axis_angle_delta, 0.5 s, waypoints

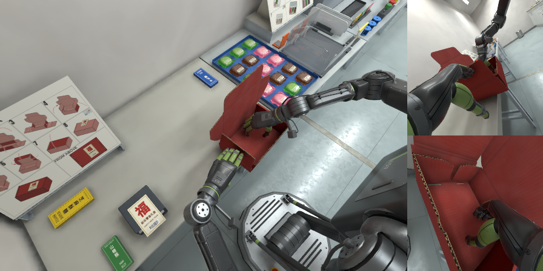R 444 -46 797, 0 0 -100, 73 69 1, 57, tips 15 11 124, 21 82 125, 4 82 125, -12 83 121, -28 85 109. L 379 178 888, 19 -57 -80, -25 76 -60, 96, tips 15 12 123, 21 -107 124, 4 -106 126, -12 -107 122, -28 -104 103. Base. Camera 249 422 1597, 37 -31 -87, -64 -77 0

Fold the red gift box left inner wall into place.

right position: -0.4 -0.3 -1.2; rotation: -0.60 0.74 -0.30 1.0; gripper: 4.2; thumb: 0.2 0.4 0.0; index: 0.1 0.2 0.0; middle: 0.0 -0.2 0.1; ring: 0.0 0.0 0.0; little: 0.0 0.0 0.0
left position: 0.6 -1.8 0.4; rotation: -0.10 -0.02 -1.00 1.9; gripper: 7.0; thumb: 0.0 -1.7 0.2; index: 0.0 1.9 0.2; middle: 0.0 1.4 0.0; ring: 0.0 1.6 0.0; little: 0.0 1.3 0.6
